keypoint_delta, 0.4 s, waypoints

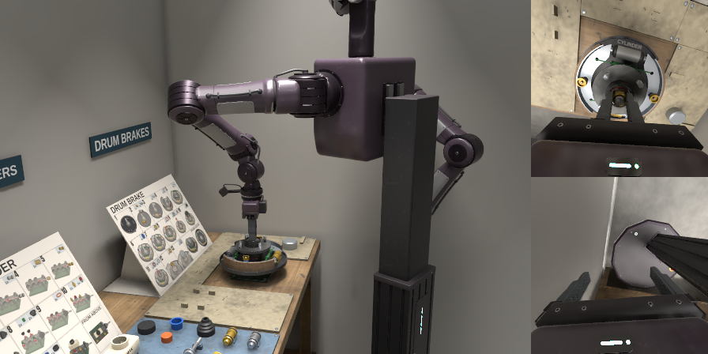R 447 775 1500, 1 100 1, 3 1 -100, 110. L -51 522 1379, 0 100 0, 10 0 100, 23. Base. Camera 1502, 0 24 97, 100 2 0

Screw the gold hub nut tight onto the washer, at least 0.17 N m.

L500499501505499510496499488 B500500500
